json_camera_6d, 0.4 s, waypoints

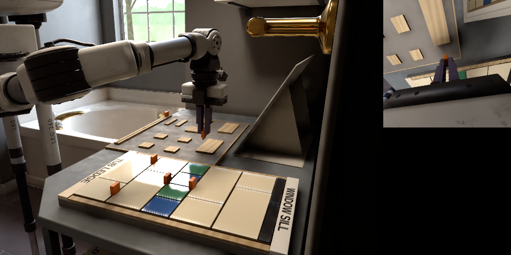R 33 4 802, 0 95 30, 92 12 -38, 8. Base. Camera 339, 0 -95 -30
{"arm": {"position": [0.033, 0.004, 0.802], "rotation": [0.395, -0.278, 0.876, 0.919, 0.123, -0.376], "gripper": 0.008}, "base": [0.000, 0.000, 0.000]}

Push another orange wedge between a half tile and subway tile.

{"arm": {"position": [0.085, 0.041, 0.696], "rotation": [0.389, -0.280, 0.878, 0.921, 0.121, -0.369], "gripper": 0.000}, "base": [0.000, 0.000, 0.000]}
